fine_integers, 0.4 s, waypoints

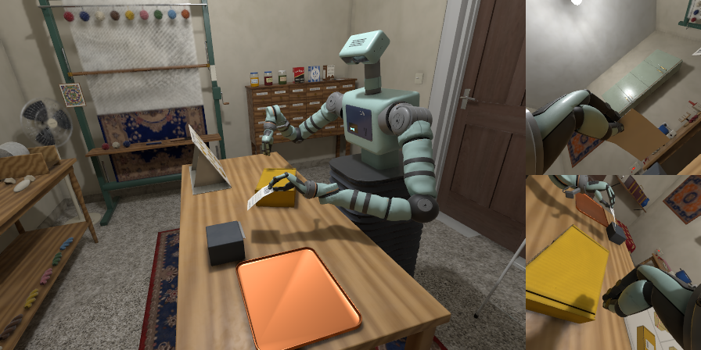R 465 -199 163, 0 0 -100, 70 72 0, 0, tips 12 33 104, 18 40 105, 3 40 105. L 565 194 173, 93 -20 -32, -32 5 -95, 0, tips 13 -35 104, 18 -43 105, 4 -45 105. Base. Camera 788 1000 576, -22 -90 -39, -96 26 -6
46452,-19876,16339,11798,29113,65,0,1152,3323,10372,1804,4040,10492,339,4049,10500,56467,19408,17314,-13322,16168,-11704,0,1281,-3517,10378,1818,-4297,10542,388,-4454,10461,0,0,0

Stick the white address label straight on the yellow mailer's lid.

46440,-19888,16360,11798,29105,76,0,1180,3689,10251,1818,4069,10462,346,4075,10437,49302,6567,16620,-11960,16676,-12918,0,1391,-4647,9950,1689,-3442,10183,331,-4146,10305,13,-7,0
